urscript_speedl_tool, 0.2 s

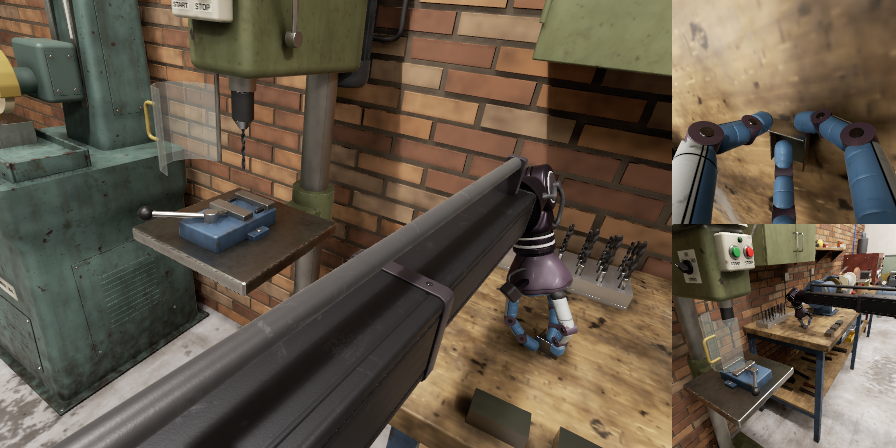R 379 412 465, 29 90 -33, -13 37 92, 23, tips 0 -20 147, 17 10 147, -17 10 147. Camera 436, 4 45 89, 100 -10 0

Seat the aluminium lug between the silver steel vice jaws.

speedl(in_tool([0.001, -0.002, 0.003, -0.04, 0.03, 0.00]), a=5)
rq_move(213)
set_thumb([0.000, 0.000, 0.000])
set_index([0.000, 0.000, 0.000])
set_middle([0.000, 0.000, 0.000])
